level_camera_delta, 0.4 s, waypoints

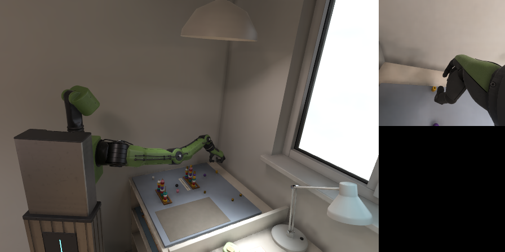R 242 765 1422, 2 99 14, 100 -3 7, 17, tips 17 24 106, 17 69 108, 6 43 74, -10 41 66. Base. Camera 1624, 2 33 94, 100 -7 0

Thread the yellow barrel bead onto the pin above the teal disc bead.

R503557500500499500501t499501500i500499500m499500500r500500500 B500500500
